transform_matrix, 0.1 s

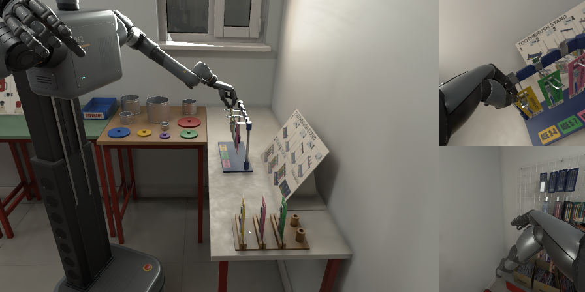R 393 -375 671, 75 11 -65, 45 -80 39, 96, tips 17 -13 122, 29 106 123, 6 107 125, -18 107 121. L 417 564 241, 27 -6 -96, -89 -39 -23, 0, tips 17 -42 123, 24 -55 124, 6 -54 124, -14 -43 56. Base. Camera 828 -818 772, -28 84 -47, 94 33 3
right matrix: 0.485 0.451 0.749 0.393 0.585 -0.804 0.106 -0.375 0.650 0.387 -0.654 0.671; gripper: 0.096; thumb: 0.017 -0.013 0.122; index: 0.029 0.106 0.123; middle: 0.006 0.107 0.125; ring: -0.018 0.107 0.121
left matrix: 0.363 -0.892 0.270 0.417 -0.918 -0.392 -0.059 0.564 0.158 -0.226 -0.961 0.241; gripper: 0.000; thumb: 0.017 -0.042 0.123; index: 0.024 -0.055 0.124; middle: 0.006 -0.054 0.124; ring: -0.014 -0.043 0.056
base: 0.000 0.000 0.000

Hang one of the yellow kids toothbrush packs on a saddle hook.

right matrix: 0.485 0.451 0.749 0.393 0.585 -0.804 0.106 -0.375 0.651 0.386 -0.654 0.671
left matrix: 0.373 -0.892 0.255 0.421 -0.914 -0.400 -0.063 0.566 0.159 -0.210 -0.965 0.241; thumb: 0.023 -0.079 0.103; index: 0.022 -0.035 0.115; middle: 0.006 -0.035 0.112; ring: -0.013 -0.043 0.057
